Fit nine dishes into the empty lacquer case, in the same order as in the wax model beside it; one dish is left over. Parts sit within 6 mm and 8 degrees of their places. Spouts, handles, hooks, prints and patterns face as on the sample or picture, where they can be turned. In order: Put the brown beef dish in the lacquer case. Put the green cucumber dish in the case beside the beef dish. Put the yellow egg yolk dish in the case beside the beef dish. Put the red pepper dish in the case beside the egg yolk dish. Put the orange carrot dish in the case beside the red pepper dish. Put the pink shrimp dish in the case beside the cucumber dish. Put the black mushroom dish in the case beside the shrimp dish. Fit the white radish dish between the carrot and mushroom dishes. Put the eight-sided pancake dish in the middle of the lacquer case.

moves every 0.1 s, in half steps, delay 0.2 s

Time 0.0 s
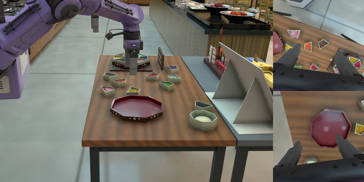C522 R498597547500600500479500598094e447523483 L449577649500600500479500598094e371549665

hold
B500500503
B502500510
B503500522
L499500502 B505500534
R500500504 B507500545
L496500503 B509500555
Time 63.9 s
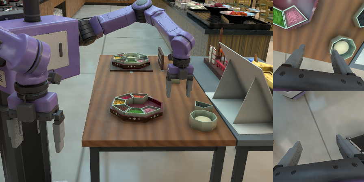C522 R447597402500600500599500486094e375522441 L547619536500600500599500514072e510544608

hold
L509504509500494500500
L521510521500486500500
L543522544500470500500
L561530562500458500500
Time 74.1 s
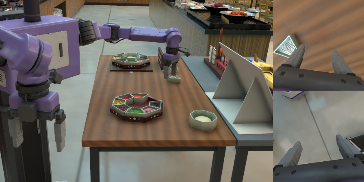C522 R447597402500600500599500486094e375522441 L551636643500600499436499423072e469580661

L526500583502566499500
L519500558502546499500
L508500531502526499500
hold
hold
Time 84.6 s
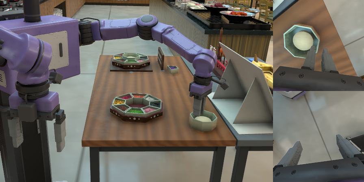C522 R447597402500600500599500486094e375522441 L567633524499600500438500421021e515560587

L501546502501500497500
L501558502
L501550502
L500530500500500500500
L500516500
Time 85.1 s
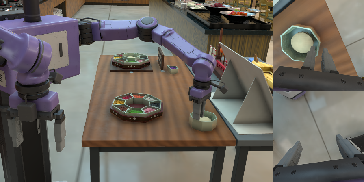C522 R447597402500600500599500486094e375522441 L567639524500600500438500421021e516562587

hold
L500502500
hold
L500502500500500500479
hold
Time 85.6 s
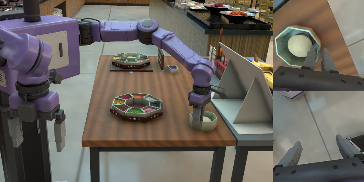C522 R447597402500600500599500486094e375522441 L567643524500600500438500421021e516564586

hold
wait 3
L500490500
L496476502
L487456506500496500500
L471442514502492499500
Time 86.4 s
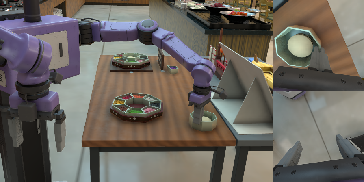C522 R447597402500600500599500486094e375522441 L567643524500600500438500421003e516564586

L444440527502486499500e497464568
L416448538502480499500
L396460547502474499500
L385468551502470499500
L382478554503470501500
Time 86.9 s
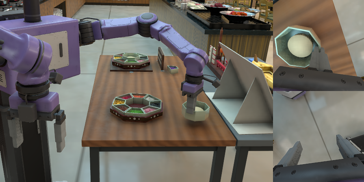C522 R447597402500600500599500486094e375522441 L558633528501600500445500416003e515558596

L377484554503468501500
L378490556503468501500
L377494554504468500500
L376496557504470500500
L377498554504470500500
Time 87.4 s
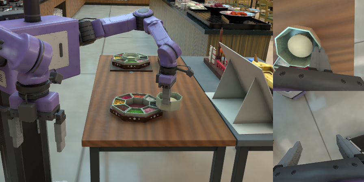C522 R447597402500600500599500486094e375522441 L533629539501600501466501406003e511556616

L385500551502470499500
L398504547502474499500
L423506534503480501500
L449506524503488501500
L475504512
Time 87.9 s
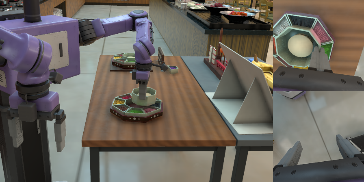C522 R447597402500600500599500486094e375522441 L509629550501600502486502401003e505559631

L489502505
hold
hold
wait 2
L500500500
L500504500500498500500
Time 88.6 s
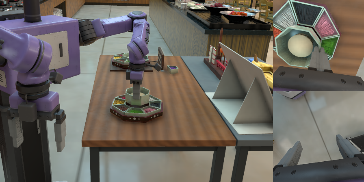C522 R447597402500600500599500486094e375522441 L505630552501600502490502401003e504561634

L500510500
L498512501
L498512501
L498512501
L500512500
